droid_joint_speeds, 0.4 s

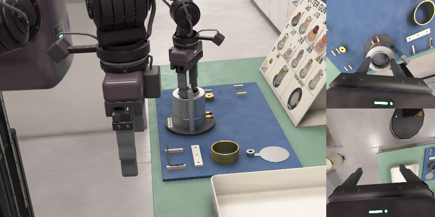R joints 14 135 -16 115 -72 41 109, 336 -466 314, 0 0 -100, 0 100 0, 110. L joints 113 38 -123 118 -66 8 -37, 410 152 120, 0 0 -100, -40 -92 0, 58. Torso joints 788. Base. Camera 426 -1080 672, -6 89 -44, 100 4 -7

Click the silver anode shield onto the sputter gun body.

[-0.04, 0.00, 0.02, -0.02, 0.00, 0.00, 0.00, 0.00, -0.07, -0.02, -0.03, -0.05, 0.04, -0.06, -0.03, 0.56, -0.001, 0.000, 0.000, 0.000]
